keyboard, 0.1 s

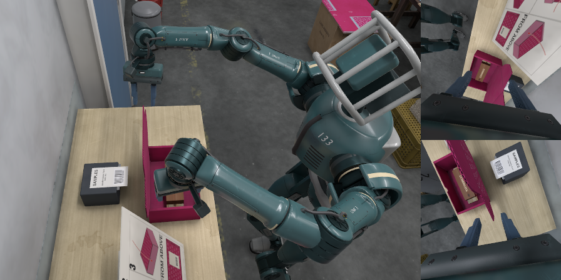R -151 760 785, -1 97 -25, -100 0 5, 44. L -22 708 429, -7 97 24, -96 0 -29, 81. Base. Camera 1014, 6 76 64, 100 -7 0

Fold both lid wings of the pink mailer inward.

R> x1 L> a19 f11 w11 x37
